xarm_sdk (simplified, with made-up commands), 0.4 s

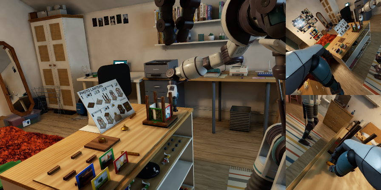R 354 -745 56, 0 -1 -100, 20 98 -1, 7, tips 22 44 153, 34 72 154, 9 71 154. L 247 454 572, 0 0 -100, -71 70 0, 119, tips 22 14 152, 30 -130 154, 6 -130 154. Base. Camera 294 758 568, 17 -95 -25, -98 -16 -8
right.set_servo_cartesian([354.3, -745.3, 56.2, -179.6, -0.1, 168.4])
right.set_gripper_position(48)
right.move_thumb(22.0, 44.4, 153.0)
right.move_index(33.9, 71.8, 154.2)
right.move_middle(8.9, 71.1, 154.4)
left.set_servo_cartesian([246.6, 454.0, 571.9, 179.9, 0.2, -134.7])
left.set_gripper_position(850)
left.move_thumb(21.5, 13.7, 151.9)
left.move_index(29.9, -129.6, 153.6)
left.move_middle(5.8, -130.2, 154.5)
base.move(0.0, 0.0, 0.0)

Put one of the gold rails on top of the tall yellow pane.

right.set_servo_cartesian([354.3, -745.3, 64.2, -179.8, -0.2, 168.4])
right.set_gripper_position(0)
right.move_thumb(23.6, 60.9, 147.3)
right.move_index(32.5, 63.8, 151.6)
right.move_middle(8.2, 62.6, 150.4)
left.set_servo_cartesian([247.0, 454.1, 571.9, 179.8, 0.2, -134.7])
base.move(0.0, 0.1, 0.0)
